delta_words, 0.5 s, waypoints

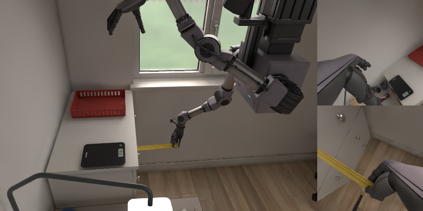R 150 1189 1342, -19 52 -83, -18 82 55, 0, tips 15 40 123, 21 53 125, 5 51 124, -11 48 121, -29 50 109. L -107 267 939, 0 100 0, 99 0 12, 96, tips 15 12 123, 26 -105 124, 5 -106 125, -16 -106 122, -40 -102 103. Base. Camera 1325, 2 54 84, 100 -4 0

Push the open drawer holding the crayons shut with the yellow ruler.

R left 12 up 2 near 2 tipleft 1t505535481i498477487m500493497r500496498l500500500 L left 1 up 1 B500500500
